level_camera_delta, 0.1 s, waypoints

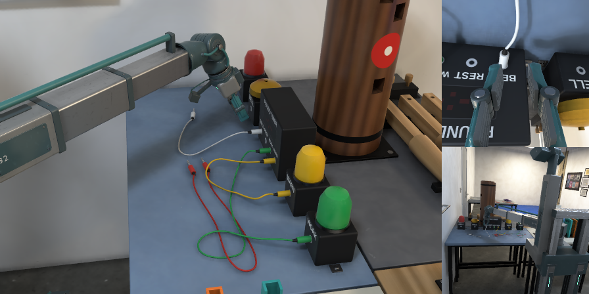R 61 689 1250, 40 90 15, -34 0 94, 28. Base. Camera 792, 1 54 84, 100 -1 0

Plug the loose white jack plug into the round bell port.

R462503533500462500500
